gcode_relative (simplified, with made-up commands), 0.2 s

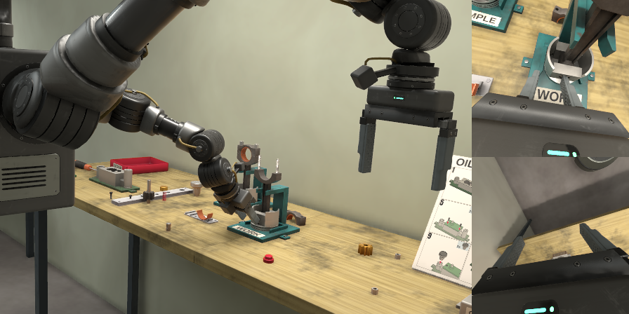R 431 -619 1203, 0 0 -100, 0 100 0, 110. L 747 55 903, 69 8 -72, 11 -99 -1, 42. Base. Camera -214 -1024 1343, 63 76 -18, 77 -63 6

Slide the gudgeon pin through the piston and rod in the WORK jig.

T2 G91 G1 X3.4 Y-0.1 Z-0.2
